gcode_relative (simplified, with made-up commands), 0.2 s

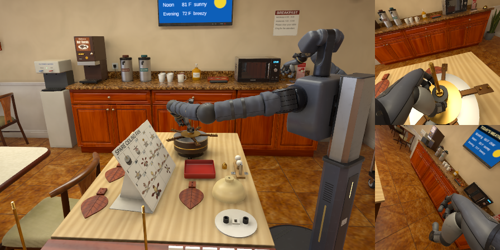R 519 -369 1175, 17 0 -98, 98 0 17, 16, tips 18 25 107, 17 69 108, 7 44 74, -10 40 66, -22 39 60. L 610 360 915, -21 -39 -90, -89 46 0, 25, tips 17 -19 124, 16 -73 125, 7 -45 63, -10 -42 56, -22 -42 51. Base. Camera -645 1157 1437, 81 -50 -32, -53 -85 -1

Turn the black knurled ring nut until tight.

T1 G91 G1 X0.0 Y0.0 Z0.0 A0.0 B0.0 C0.0 S16.5
T2 G91 G1 X-0.1 Y-1.1 Z-0.2 A-0.4 B0.2 C-14.3 S10.1
